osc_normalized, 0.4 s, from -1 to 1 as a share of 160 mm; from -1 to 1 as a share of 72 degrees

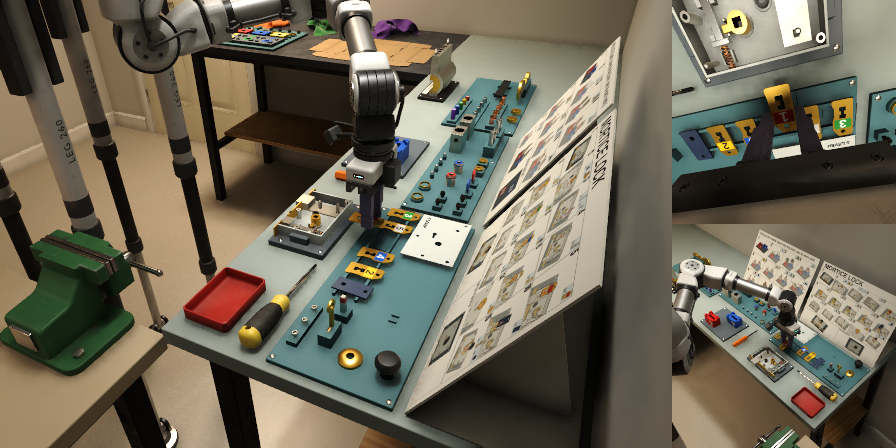R 703 -27 43, 0 0 -100, 3 100 0, 27. Camera 967 -723 529, -36 75 -56, 91 42 -2

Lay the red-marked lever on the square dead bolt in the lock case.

[-0.478, 0.169, 0.054, 0.000, -0.004, 0.007, 0.99]
